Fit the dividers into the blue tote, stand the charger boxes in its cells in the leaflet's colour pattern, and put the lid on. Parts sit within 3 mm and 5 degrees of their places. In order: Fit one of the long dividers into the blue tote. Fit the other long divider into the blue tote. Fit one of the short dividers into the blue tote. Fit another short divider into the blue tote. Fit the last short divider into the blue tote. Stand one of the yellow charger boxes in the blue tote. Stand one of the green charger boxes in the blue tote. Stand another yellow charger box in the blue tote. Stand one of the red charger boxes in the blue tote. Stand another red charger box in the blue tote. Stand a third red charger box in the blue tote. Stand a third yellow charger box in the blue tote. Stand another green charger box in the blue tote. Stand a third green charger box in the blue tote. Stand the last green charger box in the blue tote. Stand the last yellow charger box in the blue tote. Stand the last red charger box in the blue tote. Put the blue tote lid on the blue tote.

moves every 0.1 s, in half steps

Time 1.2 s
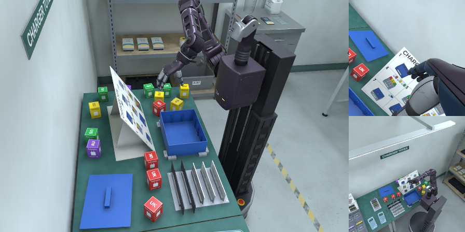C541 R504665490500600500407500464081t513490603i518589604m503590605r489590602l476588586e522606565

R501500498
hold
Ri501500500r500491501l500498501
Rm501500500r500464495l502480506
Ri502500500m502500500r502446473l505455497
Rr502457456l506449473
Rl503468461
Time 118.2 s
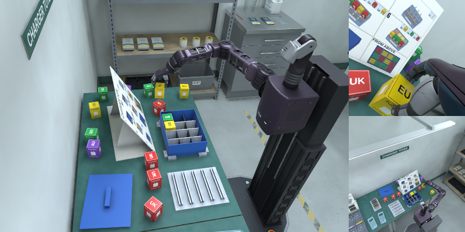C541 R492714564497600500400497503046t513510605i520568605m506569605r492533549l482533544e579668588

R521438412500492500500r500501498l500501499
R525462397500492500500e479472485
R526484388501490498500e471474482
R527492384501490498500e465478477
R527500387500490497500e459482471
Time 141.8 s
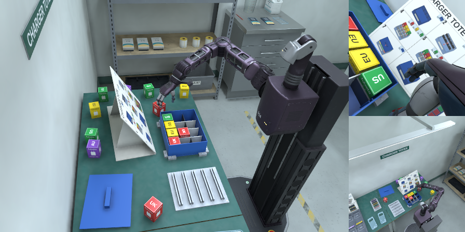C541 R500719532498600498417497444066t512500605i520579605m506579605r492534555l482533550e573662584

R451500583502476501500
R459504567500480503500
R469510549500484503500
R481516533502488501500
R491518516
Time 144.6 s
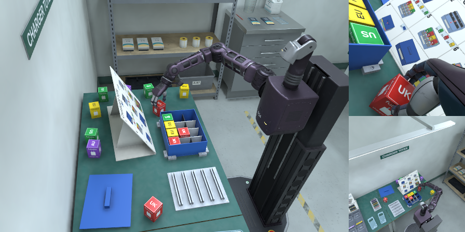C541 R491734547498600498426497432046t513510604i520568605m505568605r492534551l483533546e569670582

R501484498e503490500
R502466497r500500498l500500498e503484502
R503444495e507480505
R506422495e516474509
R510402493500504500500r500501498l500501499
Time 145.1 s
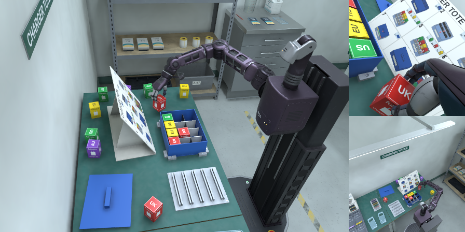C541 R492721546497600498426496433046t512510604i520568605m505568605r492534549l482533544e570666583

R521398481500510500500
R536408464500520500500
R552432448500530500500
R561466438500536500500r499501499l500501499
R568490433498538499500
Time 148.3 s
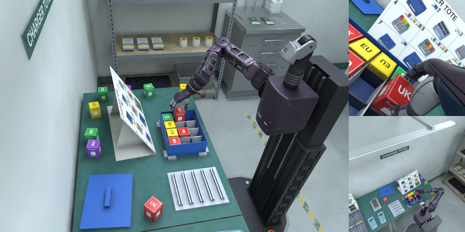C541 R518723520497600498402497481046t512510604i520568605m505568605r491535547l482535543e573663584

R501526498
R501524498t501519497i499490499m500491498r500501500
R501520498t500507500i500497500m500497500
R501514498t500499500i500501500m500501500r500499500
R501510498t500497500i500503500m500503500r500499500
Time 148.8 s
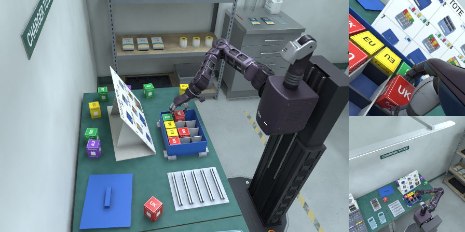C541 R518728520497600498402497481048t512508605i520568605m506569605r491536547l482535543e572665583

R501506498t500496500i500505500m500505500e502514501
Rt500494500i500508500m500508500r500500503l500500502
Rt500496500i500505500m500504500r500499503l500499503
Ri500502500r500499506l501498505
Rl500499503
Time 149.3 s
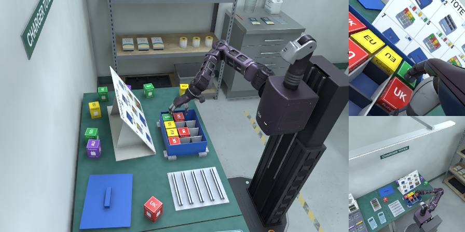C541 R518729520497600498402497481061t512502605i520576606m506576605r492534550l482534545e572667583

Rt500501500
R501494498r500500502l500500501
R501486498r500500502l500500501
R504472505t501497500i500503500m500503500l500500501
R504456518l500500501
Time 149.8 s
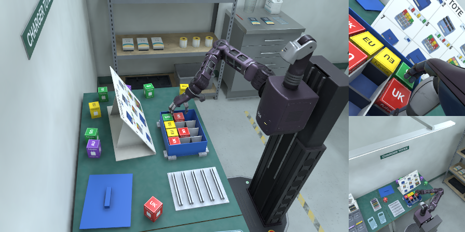C541 R518728520497600498402497481060t512503605i520576606m506576605r492534555l482533548e573666584

R507452545i500502500l500500501
R511458574t500499500
R515470599l501500501
R516480608
R517486610
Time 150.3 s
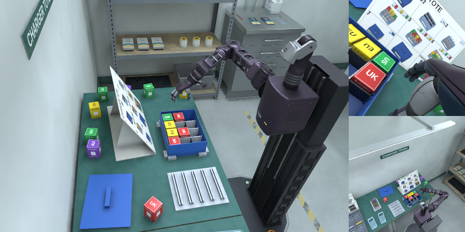C541 R521718539497600498402497481066t513500605i520579606m506579605r492534555l482533550e592671593

R517488610503500500500
R516490608
R516490608e570538506
R515490609
R516490608
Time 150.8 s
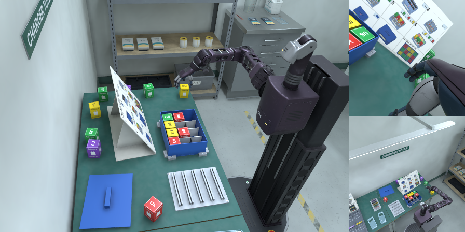C541 R525715564497600498402497481066t513500605i520579606m506579605r492534555l482533550e611680596

R515490599
R515492589
R510498571
R508508555
R504514535
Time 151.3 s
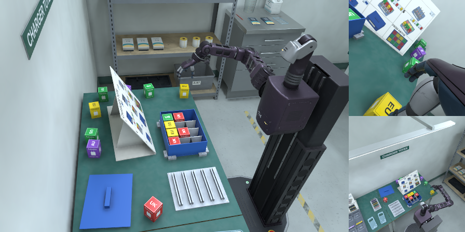C541 R528714588497600498402497481066t513500605i520579606m506579605r492534555l482533550e618682596

R503516517e501510498
R499512504
R498506499502500501500
hold
hold
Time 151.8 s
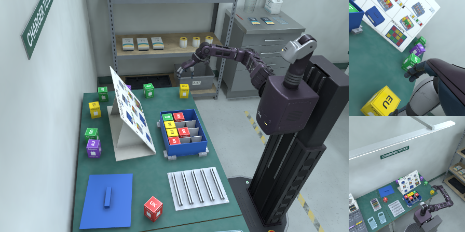C541 R529717591497600499402497481066t513500605i520579606m506579605r492534555l482533550e618683595

hold
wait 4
R498504496500502500500
R498512496500504500500
R500524497500508500500
R500534500500512500500
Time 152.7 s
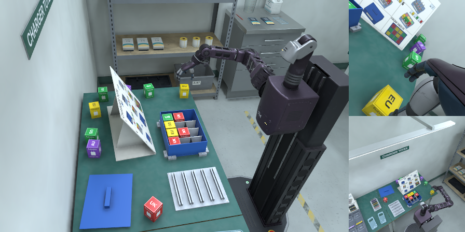C541 R528720590497600499401497484066t513500605i520579606m506579605r492534555l482533550e619683595

R499538502500514500500
R500540500501512498500
R500540500501510498500
R498536499500506500500t500504500i500496500m500495500
R498530499
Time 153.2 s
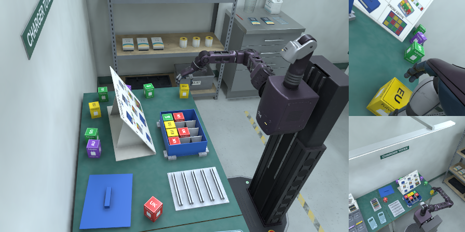C541 R528730591497600499400497493062t513502605i520577606m506576605r492534555l482533550e619683595

R500526497502502501500t500504500i500496500m500495500e501510498
R501518498t500504500i500496500m500495500e501510498
R501510498t500504500i500496500m500495500
R501504498t500504500i500496500m500495500
Rt500504500i500496500m500499500
R500500497t500504500i500496500
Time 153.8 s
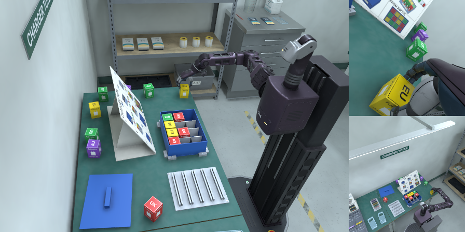C541 R528734591497600500400497494050t513507605i520570606m506570605r492534555l482533550e619684595

Rt500499500i500496500m500501500
Rt500507500m500495499
Rt501517498i499492499m500490498r500500498l500500498
Rt502526495i499489498m499487497
Rt502525496r500500497
Rt501526495i499487498m499487497l501500498
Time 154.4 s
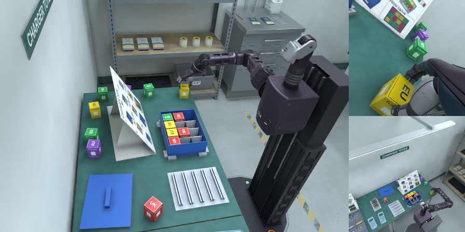C541 R528734591497600500400497494046t513510605i520568605m505568605r492534553l482533548e619684595

R500492497t501525495m500486497r500500498
R500484497m500487497r500500498l500500498
R500466497
R499444494r500500498l500500498
R499420484
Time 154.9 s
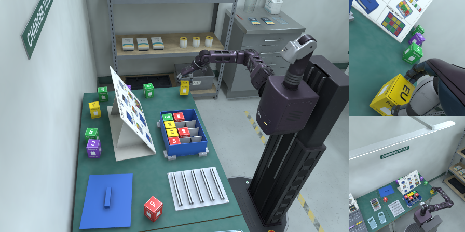C541 R528726591497600500400497494046t513510605i520568605m505568605r492533550l482533545e619683595

R498402472500498500500r500500498l500501498
R496402450e479490502
R493416424498496499500e469488502
R491442403498496499500r500501499l500501499e462482502
R490466387501494498500e459480503
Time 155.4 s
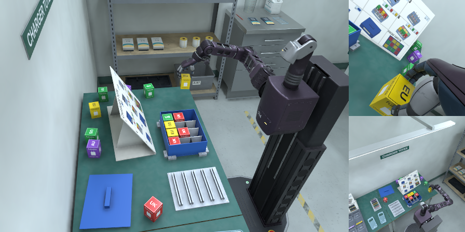C541 R527706574497600500400497491046t513510605i520568605m505568605r492534548l482535543e614680596

R489486381
R488494379500494500500
R490500380498494499500r500501499
R490500380498494499500
R490500377498494499500
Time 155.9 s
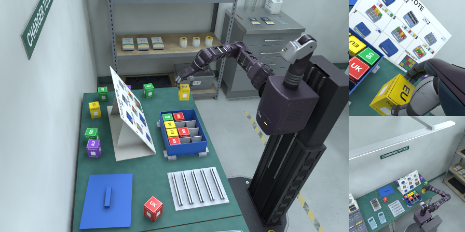C541 R524705545498600500401498487046t513510605i520568605m505568605r492535547l482535543e599672595

R490500377
R492500381500496500500
R492498381500494500500e403452453
R493500387
R492502401500496500500
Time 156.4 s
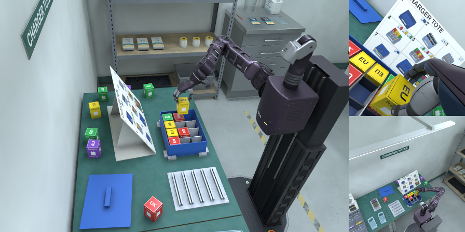C541 R521705516498600501401498483046t513510605i520568605m505568605r492535547l482535543e574660584

R494510419
R495518438497496500500
R498522462
R500520483
R503514495500500500500
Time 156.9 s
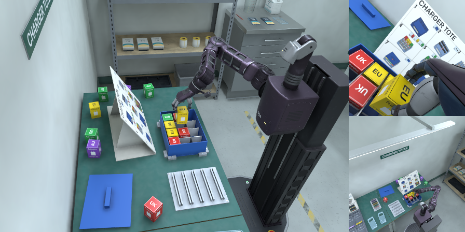C541 R520710505498600500402498481046t513510605i520568605m505568605r492535547l482535543e562659575

R503506500
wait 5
R503500500
hold
hold
hold
R502500497503500500500
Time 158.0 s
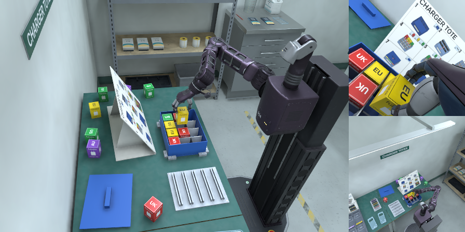C541 R521711505498600500402498481046t513510605i520568605m505568605r492535547l482535543e562659575

R502506497
R502518497
R503530500500498500500e498508496
R503532500
R501528498
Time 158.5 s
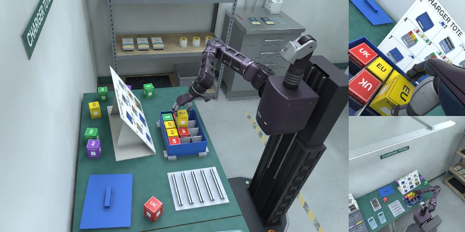C541 R521716505499600501402499480046t513510605i520568605m505568605r492535547l482535543e562660575

R501522498
R501518498
hold
hold
hold
R501508498
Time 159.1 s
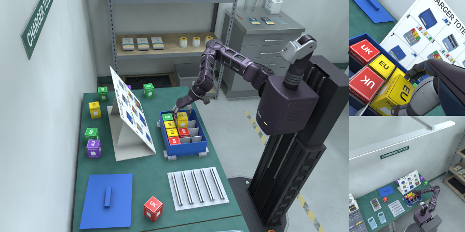C541 R521720505499600501402499480046t513510605i520568605m505568605r492535547l482535543e561662574

R500518500
R500526500
R501526498
R502526497
R501524498t500519497i499490499m500490498r500501500
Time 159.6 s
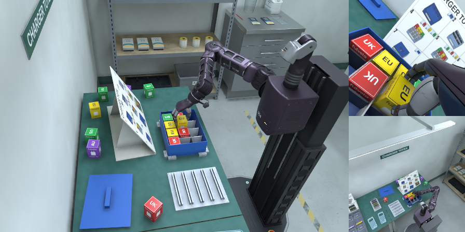C541 R521725505499600501402499480046t513510605i520568605m505568605r492535547l482535543e560665574

R501520498t500507500i500497500m500497500
R501514498t500499500i500501500m500501500r500499500
R501508498t500497500i500503500m500503500r500499500
R501504498t500496500i500505500m500505500
Rt500494500i500508500m500507500r500500503l500499503
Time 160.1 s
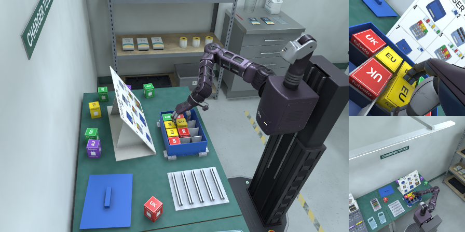C541 R521729505499600501402499480053t512506605i520571605m505571605r492535547l482535543e560667574

Rt500496500i500505500m500504500r500499503
Ri500502500r500499506l501498505
Rl500500503
Rl500500503
R501494498t500501500r500500502
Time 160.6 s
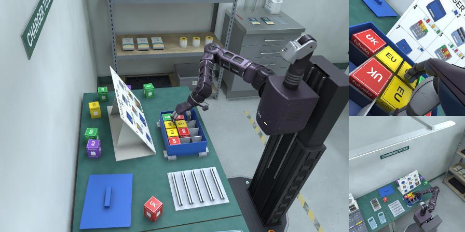C541 R521729505499600501402499480061t512502605i520576605m505576605r492534553l482533548e560667574

R503484500r499500502l501499502
R503466500t500498500i500502500m500503500
R501446498r500500501e508470503
R501422498i500502500
R501400498
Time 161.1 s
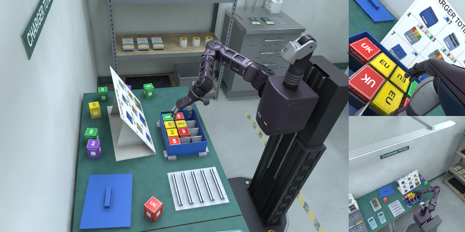C541 R521719505498600501402499480065t512501605i520578605m506578605r492534555l482533550e561662575

R505388503
R507384507500502500500e527436507
R510386514e537422507
R514386522502504501500e547420509
R519398528503504500500e551438514
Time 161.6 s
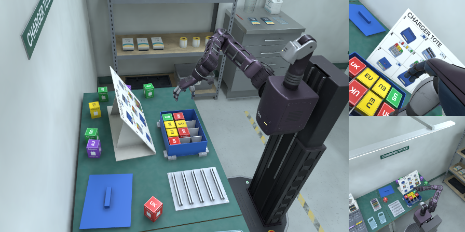C541 R522691508498600501402498482065t512501605i520578605m506578605r492534555l482533550e569646577

R520412534501504498500e549462518
R520430534500504500500e546476518
R518448533500506500500e540488519
R516464526
R510478517
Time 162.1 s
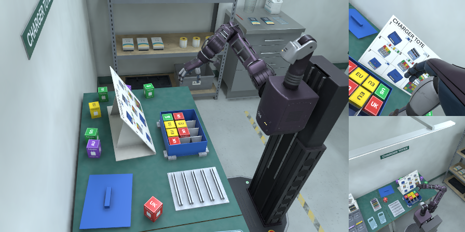C541 R527674517498600500401498486065t512501605i520578605m506578605r492534555l482533550e580640581

R506488509
R502496504500502500500
hold
hold
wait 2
R500498497
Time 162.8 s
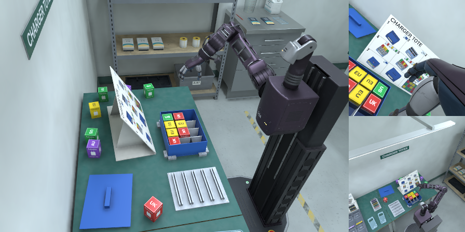C541 R528673518498600501401498486065t512501605i520578605m506578605r492534555l482533550e581641582

R500490497e500490500
R502476497e502474501
R502458497e502460501
R501446498e500454500
R501442498e500450500
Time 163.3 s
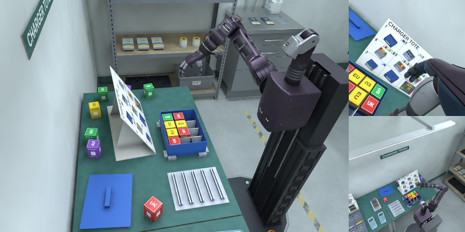C541 R528665518498600501401498486065t512501605i520578605m506578605r492534555l482533550e581634582

R501446498e502450501
R501446498e500450500
R500450497e500454500
R500458497e500458500
R502474497e500466503
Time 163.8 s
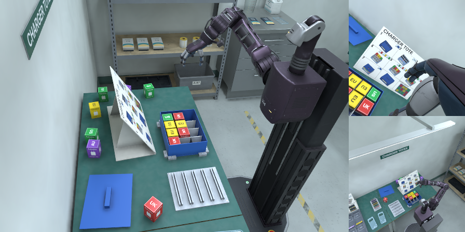C541 R527653518498600501401498486065t512501605i520578605m506578605r492534555l482533550e581621582

hold
hold
hold
hold
R500498497
hold
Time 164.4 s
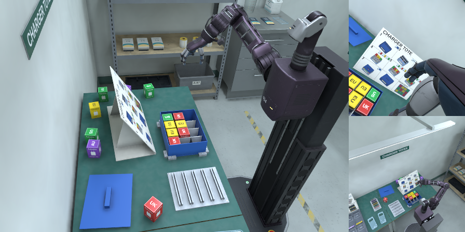C541 R528652518498600501401498486065t512501605i520578605m506578605r492534555l482533550e581619582

B502496504
B507488512
B514478521
B521469530
B526462538
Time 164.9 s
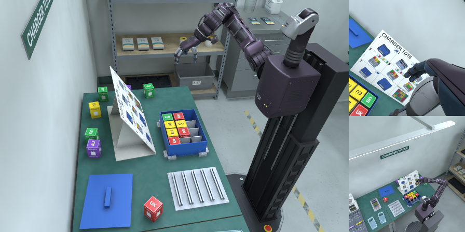C541 R518651519498600500402498480065t512501605i520578605m506578605r492534555l482533550e569619585

B531455546
B535449552
B539445556
B541442559
B541443559
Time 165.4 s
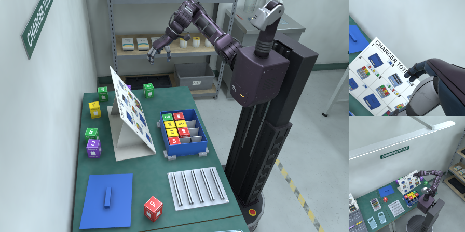C541 R488652518498600500408498462065t512501605i520578605m506578605r492534555l482533550e528619592

B541443559
B540444557
B537447554
B532453548
B528458542
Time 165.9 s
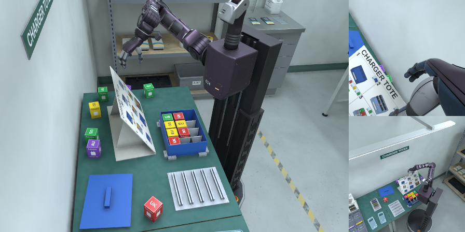C541 R459652509499600500417499445065t512501605i520578605m506578605r492534555l482533550e483619590

B523466534
B517474526
B511484517
hold
hold
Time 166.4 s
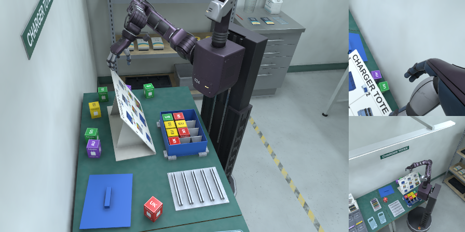C541 R450652505498600500421499439065t512501605i520578605m506578605r492534555l482533550e465618586

hold
hold
hold
hold
hold
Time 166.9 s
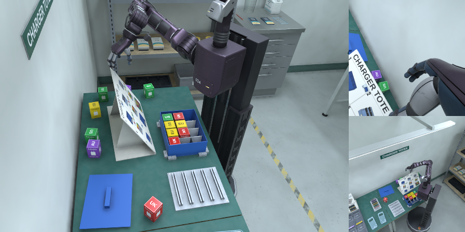C541 R450652505498600500421498439065t512501605i520578605m506578605r492534555l482533550e465619587

hold
R498504496500496500500
R489512492500492500500
R475526487500484500500
R465538480500476500500
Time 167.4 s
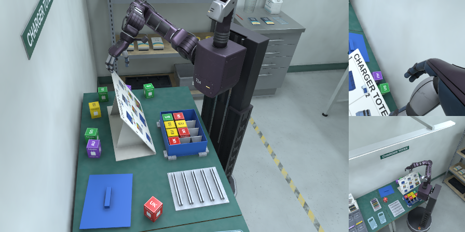C541 R447655504498600500426499433065t512501605i520578605m506578605r492534555l482533550e464621587

R454548475500468500500
R445556470499462502500
R440562467497460500500
R437564467497460500500
R437564467499458502500
